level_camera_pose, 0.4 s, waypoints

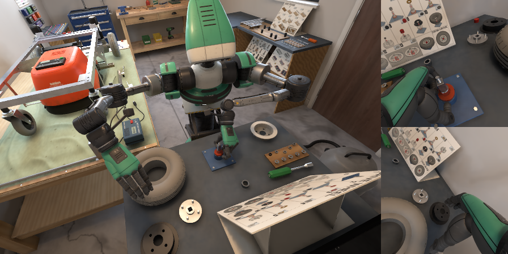R -203 491 299, 0 100 0, 74 0 -68, 96, tips 15 -12 123, 21 106 124, 4 106 125, -13 107 122, -28 104 102. L 86 658 509, -32 94 -12, -35 0 94, 29, tips 16 -16 107, 16 -77 108, 6 -43 72, -10 -40 63, -22 -40 57. Base. Camera 690, -5 69 73, 100 7 0
R449623325500600500574500432096t500500500i500500500m500500500r500500500l500500500 L522665377468594488465500594029t500500500i500500500m500500500r500500500l500500500 B500500500

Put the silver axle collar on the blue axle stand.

L522663377467594488466500594029t499501500m500500502r500500502l500501502
